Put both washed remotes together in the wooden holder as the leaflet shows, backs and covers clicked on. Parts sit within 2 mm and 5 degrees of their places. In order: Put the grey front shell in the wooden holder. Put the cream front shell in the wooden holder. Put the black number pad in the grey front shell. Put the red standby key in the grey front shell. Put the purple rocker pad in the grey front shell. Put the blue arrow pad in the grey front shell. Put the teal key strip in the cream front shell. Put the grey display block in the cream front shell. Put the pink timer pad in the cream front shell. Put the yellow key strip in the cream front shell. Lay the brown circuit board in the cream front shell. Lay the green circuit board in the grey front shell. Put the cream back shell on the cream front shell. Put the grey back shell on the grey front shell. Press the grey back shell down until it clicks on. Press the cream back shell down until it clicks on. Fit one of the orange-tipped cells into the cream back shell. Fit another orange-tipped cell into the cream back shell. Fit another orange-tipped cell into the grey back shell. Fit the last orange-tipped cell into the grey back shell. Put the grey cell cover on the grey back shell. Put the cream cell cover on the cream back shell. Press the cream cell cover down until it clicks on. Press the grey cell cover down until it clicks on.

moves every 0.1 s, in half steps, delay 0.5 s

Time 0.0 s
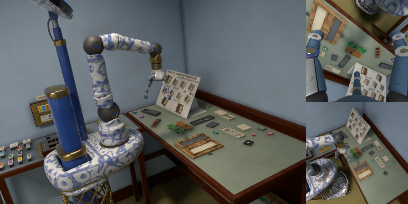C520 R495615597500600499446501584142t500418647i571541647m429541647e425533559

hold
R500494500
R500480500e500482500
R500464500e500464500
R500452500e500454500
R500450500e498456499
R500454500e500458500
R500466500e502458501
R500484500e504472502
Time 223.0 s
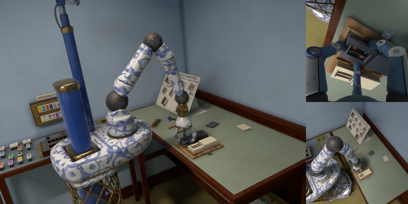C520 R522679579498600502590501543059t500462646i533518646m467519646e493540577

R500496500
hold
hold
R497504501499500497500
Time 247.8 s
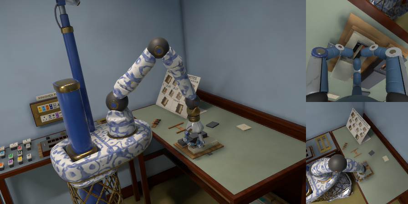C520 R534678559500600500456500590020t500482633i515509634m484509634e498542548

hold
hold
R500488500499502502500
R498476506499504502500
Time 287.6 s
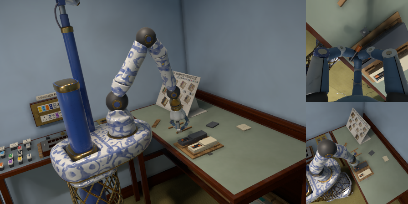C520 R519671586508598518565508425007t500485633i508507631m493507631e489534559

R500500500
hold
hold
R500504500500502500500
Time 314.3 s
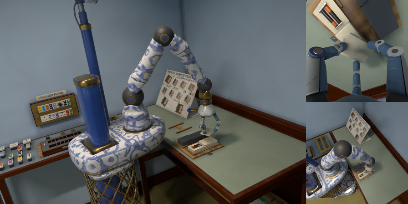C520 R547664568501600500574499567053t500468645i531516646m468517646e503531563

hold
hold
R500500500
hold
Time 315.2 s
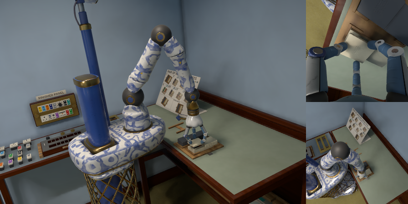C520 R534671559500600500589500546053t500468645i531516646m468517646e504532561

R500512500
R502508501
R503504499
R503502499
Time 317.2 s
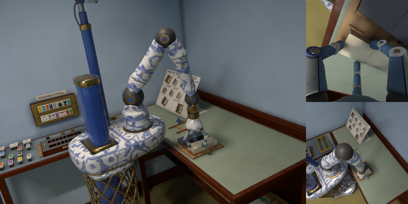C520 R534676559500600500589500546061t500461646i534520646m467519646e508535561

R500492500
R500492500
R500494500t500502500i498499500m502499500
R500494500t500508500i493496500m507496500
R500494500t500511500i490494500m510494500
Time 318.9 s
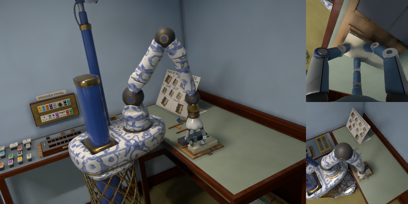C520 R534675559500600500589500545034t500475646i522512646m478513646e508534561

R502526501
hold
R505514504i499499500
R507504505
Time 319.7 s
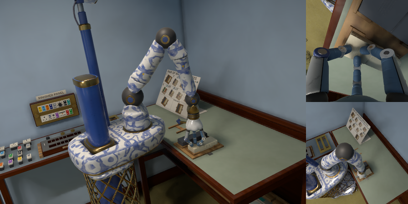C520 R533676559498600499590502544019t500479643i513508642m487508642e510535562

hold
R500498500
hold
R495500507
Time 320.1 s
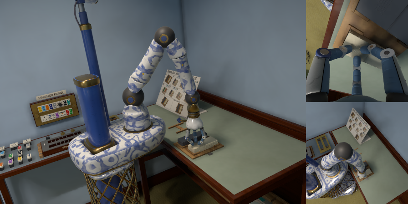C520 R534674559500600500590501544029t500476646i519511645m481511645e507533561

R490500520
R477500538
R465500557
R459502567
R459506572500498500500
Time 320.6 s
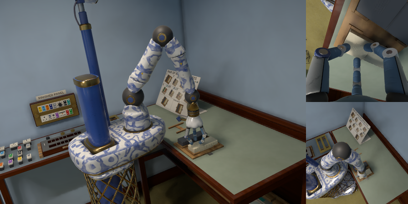C520 R534673560500600500590500544034t500475647i522513646m478512646e506533562

R469506559
R484504532
R496502509
hold
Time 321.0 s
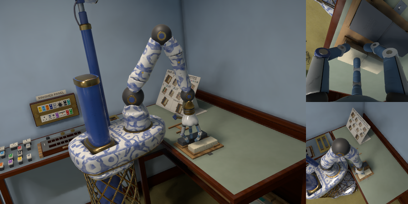C520 R527673571500600500590500544034t500475647i522513646m478512646e504531570

hold
R498496504501500503500
R498494506
hold
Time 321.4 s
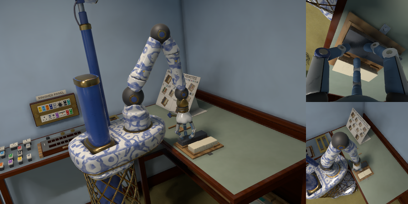C520 R523674579500600499589500545034t500475647i522513646m478512646e503531576

hold
hold
R499500502
hold
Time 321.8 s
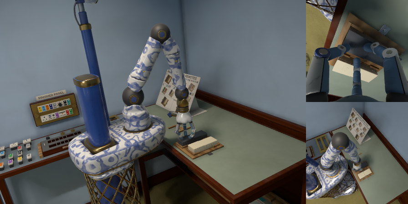C520 R523673579499600500589501545034t500475647i522513646m478512646e503531576

R499500502
hold
hold
R501504503499498502500
R502508505500498504500
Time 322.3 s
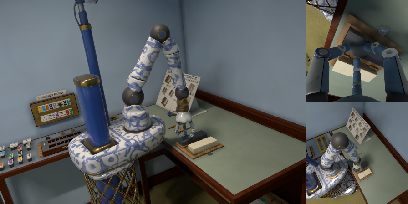C520 R523673580499600500589501545034t500475647i522513646m478512646e503531576

R502510505500500504500
R500510500
R500510500
R500512500
R500518500
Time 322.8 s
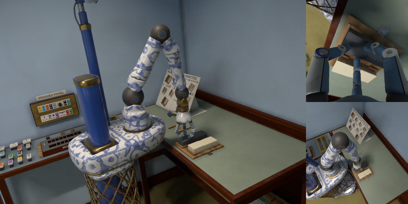C520 R523674580498600500589502546034t500475647i522513646m478512646e504532576

R500522500m499501501
R498524499t500501500
R500528500t500504499i496498500m504499500
R500528500t500507498i492495498m508496498
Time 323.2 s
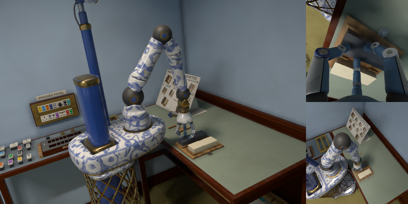C520 R523675581497600500589503546034t500475647i522513646m478512646e506533577

R500526500t500508498i491495498
R500518500
R502506501
R504496502
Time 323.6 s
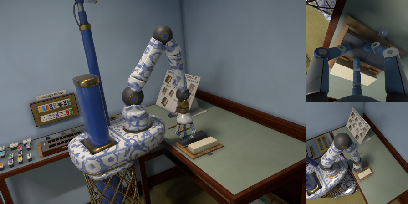C520 R523676581497600500589503545035t500475646i522513645m478512645e507533577

R504486502t500496502i508504503m492504503
R500480500t500493503m492504504
R500480500t500494502i507504503m493504503
hold
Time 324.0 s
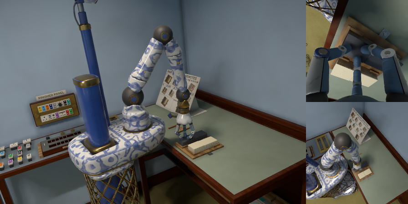C520 R522676580496600499589504545020t500479645i514508643m486509643e506533577

R500496500
hold
hold
R502486501t500494500i505503500m495503500
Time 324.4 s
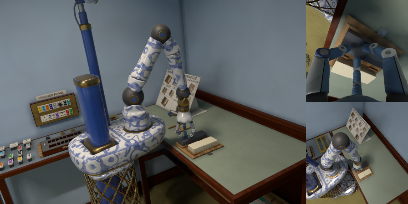C520 R523673581497600500589503545033t500475647i521512646m479512646e503531576

R503468503t500489500i510506500m491506500
R505444504t500484500i514508500m487508500
R508422506t500483500i516509500m485509500
R510408506t500482500i516509500m484509500
R510402508t500482500i516510500m483509500
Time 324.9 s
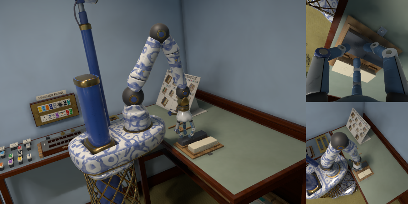C520 R523671581497600500589503546036t500474647i522513647m477513647e501530576

R511402509t500482500i516510500m483509500
R512410507t500483500i516510500m483509500
R508432506t500483500i516509500m484510500
R505456504t500483500i516509500m484510500
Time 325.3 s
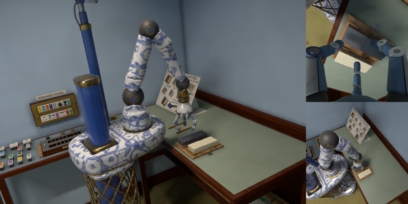C520 R525656582497600500589503545075t500453647i539523647m461523647e485523573

R504480502t500490500i512506499m489507499
Rt500493499
hold
R500500500
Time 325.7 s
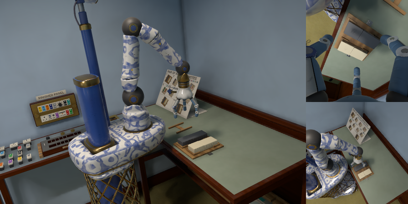C520 R526637583497600500589503545122t500431647i559535647m440534647e469519571

hold
hold
hold
hold
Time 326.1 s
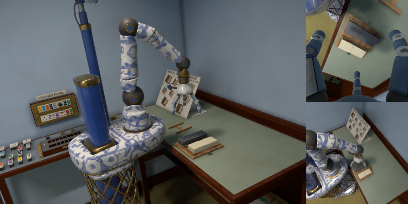C520 R527635583497600500589503545142t500419647i571540647m430541646e467519571

hold
hold
hold
hold
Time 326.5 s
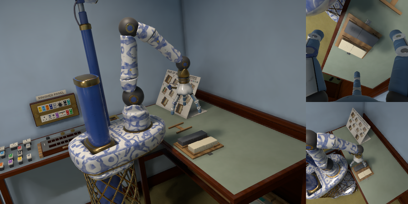C520 R527635583497600500589503545142t500418646i571540647m429541646e467519571

hold
hold
hold
hold
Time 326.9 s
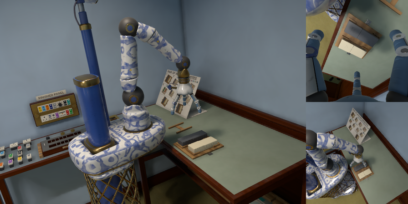C520 R527635583497600500589503545142t500418646i571540647m429541646e467519571

done
